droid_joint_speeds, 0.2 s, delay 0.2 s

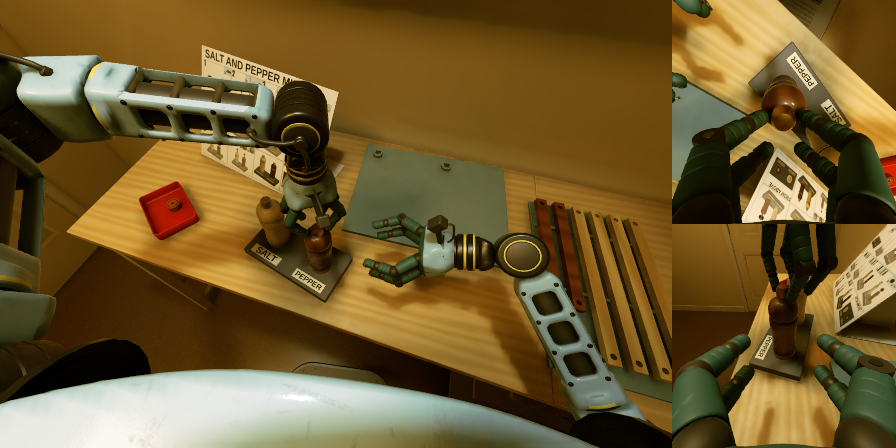R joints -8 32 -13 127 85 -66 33, 360 -39 158, 12 92 -38, 99 -13 0, 65, tips 19 -41 131, 19 41 131, -19 40 131, -19 -41 131. L joints 102 36 -103 117 -84 80 -166, 392 87 182, 0 0 -100, -42 91 0, 30, tips 19 23 131, 19 -23 131, -19 -19 130, -19 19 130. Torso joints 781. Base. Camera 122 9 607, 53 7 -84, 13 -99 0

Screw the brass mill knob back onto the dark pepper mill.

[0.00, 0.00, 0.00, 0.00, 0.00, 0.00, 0.00, 0.41, 0.000, 0.000, 0.000, 0.000, 0.000, 0.000, 0.000, 0.000, 0.000, 0.000, 0.000, 0.000, 0.03, 0.07, -0.02, 0.07, 0.01, 0.00, 1.04, 0.73, 0.000, 0.000, 0.000, 0.000, 0.000, 0.000, 0.000, 0.000, 0.000, 0.000, 0.000, 0.000, 0.000, 0.000, 0.000, 0.00]
